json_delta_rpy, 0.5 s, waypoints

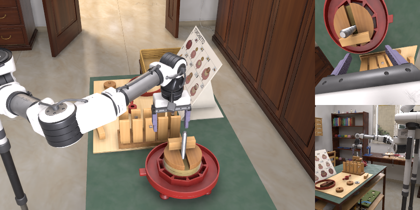R 780 -34 188, 2 1 -100, -99 -13 -2, 94. Base. Camera 679 -900 858, 5 83 -56, 100 -5 2

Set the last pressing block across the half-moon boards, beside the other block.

{"arm": {"position": {"x": -152.5, "y": 120.1, "z": -16.9}, "rotation": {"roll": -0.3, "pitch": 0.8, "yaw": 5.2}, "grip": 0.36}}
